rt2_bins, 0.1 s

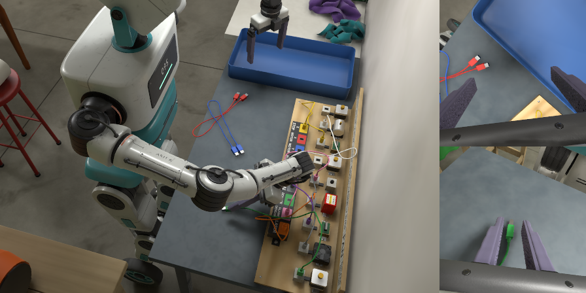R 376 -139 49, -67 -23 -71, -33 94 0, 31. L 359 419 178, 0 0 -100, 64 77 0, 128. Base. Camera 484 -726 1124, -15 58 -80, 97 26 1

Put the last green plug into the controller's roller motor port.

0 128 128 122 127 128 127 193 128 128 128 128 128 128 0 128 128 128
